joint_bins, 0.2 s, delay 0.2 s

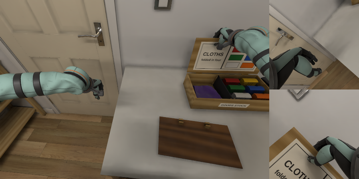R joints 75 48 -38 49 60 -36 24, 800 -344 263, 55 2 -84, 84 3 55, 14, tips 13 28 103, 17 54 105, 4 55 105. L joints 76 70 -75 117 69 -75 96, 527 211 123, 0 0 -100, -100 2 0, 22, tips 13 -22 104, 18 -57 105, 3 -56 105. Torso joints 223. Base. Head 5 38. Camera 158 8 566, 68 7 -73, 9 -100 -1

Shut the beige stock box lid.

124 132 129 137 125 125 135 75 128 129 128 128 128 128 128 128 128 128 128 128 128 128 128 128 70 128 128 128 128 128 128 128 128 128 128 128 128 128 128 128
